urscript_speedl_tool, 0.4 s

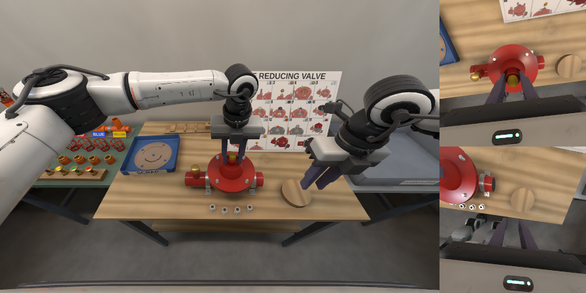R 261 377 197, 0 100 0, 100 0 0, 33. L 42 396 298, 0 100 0, 100 0 0, 38. Base. Head 0 48. Camera 564, 0 74 67, 100 0 0

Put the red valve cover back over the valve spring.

speedl(in_tool([0.000, 0.000, 0.001, 0.00, 0.00, 0.00]), a=5) # right
rq_move(195) # right
speedl(in_tool([-0.003, 0.000, 0.012, 0.00, 0.00, 0.00]), a=5) # left
rq_move(146) # left
set_base([0.000, 0.000, 0.000])
set_head([0.00, 0.00])
